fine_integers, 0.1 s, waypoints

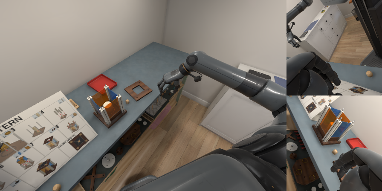R 496 -321 157, -3 0 -100, 45 89 -2, 58, tips 17 10 124, 27 85 125, 6 84 125, -13 40 67. L 371 402 246, 1 0 -100, 18 98 0, 15, tips 17 -31 124, 25 -63 125, 6 -62 125, -14 -63 121. Base. Camera 123 -27 642, 61 -23 -76, -35 -94 0
49587,-32145,15738,-7231,-30279,143,5784,1658,1035,12375,2702,8493,12500,560,8445,12483,-1309,4009,6658,37072,40190,24598,2818,31215,10,1504,1695,-3081,12353,2490,-6251,12503,560,-6219,12476,-1398,-6262,12088,0,0,0

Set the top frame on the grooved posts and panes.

60642,-25024,8456,-16090,-26875,21,4910,1709,1348,12376,2692,8171,12420,560,8134,12448,-1299,4011,6648,37112,40220,24579,2774,31238,-23,1606,1701,-2989,12257,2499,-6246,12505,560,-6195,12483,-1413,-6225,12091,4,-1,-8
